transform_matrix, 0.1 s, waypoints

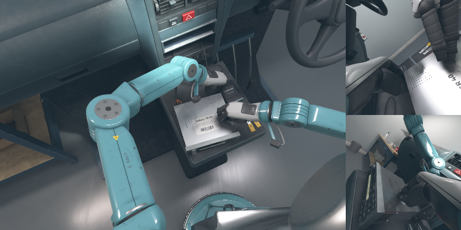R 435 49 64, 15 37 -92, 32 86 40, 0, tips 14 49 121, 21 51 126, 7 50 124. L 549 61 30, -8 -4 -100, -35 94 -1, 10, tips 11 -34 125, 21 -58 126, 4 -60 126. Base. Camera 159 179 804, 38 5 -93, -4 -100 -7
right matrix: -0.936 0.319 0.149 0.435 0.352 0.858 0.374 0.049 -0.008 0.402 -0.915 0.064; gripper: 0.000; thumb: 0.014 0.049 0.121; index: 0.021 0.051 0.126; middle: 0.007 0.050 0.124
left matrix: -0.935 -0.346 -0.078 0.549 -0.344 0.938 -0.039 0.061 0.087 -0.009 -0.996 0.030; gripper: 0.010; thumb: 0.011 -0.034 0.125; index: 0.021 -0.058 0.126; middle: 0.004 -0.060 0.126
base: 0.000 0.000 0.000

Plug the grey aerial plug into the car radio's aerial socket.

right matrix: -0.936 0.324 0.134 0.435 0.351 0.867 0.354 0.049 -0.002 0.379 -0.926 0.045; thumb: 0.019 0.072 0.109; index: 0.019 0.029 0.115; middle: 0.005 0.040 0.119
left matrix: -0.930 -0.359 -0.081 0.551 -0.357 0.933 -0.039 0.062 0.089 -0.008 -0.996 0.028; thumb: 0.011 -0.034 0.124; index: 0.021 -0.059 0.126
